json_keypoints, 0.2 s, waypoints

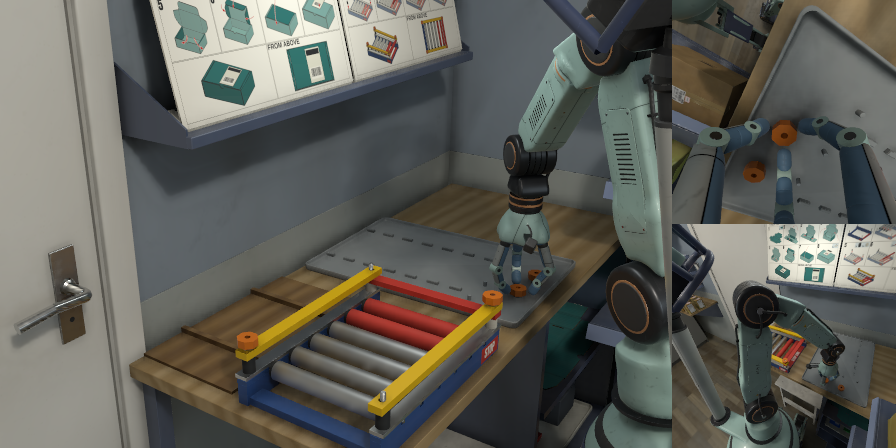R 212 -224 881, 0 0 -100, 99 -17 0, 39, tips 0 -27 147, 24 14 146, -23 14 147. Base. Camera -49 1118 1527, 40 -84 -37, -90 -43 -1
{"arm": {"points": [212.6, -223.9, 1000.6, 183.5, -219.1, 880.7, 241.4, -229.1, 880.6], "thumb": [0.0, -27.4, 147.0], "index": [23.8, 13.7, 146.4], "middle": [-23.5, 14.1, 146.9]}, "base": [0.0, 0.0, 0.000]}

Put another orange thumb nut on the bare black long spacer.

{"arm": {"points": [212.5, -223.9, 993.3, 183.7, -219.1, 873.3, 241.4, -229.3, 873.4], "index": [23.6, 13.7, 146.4], "middle": [-23.4, 13.9, 147.0]}}
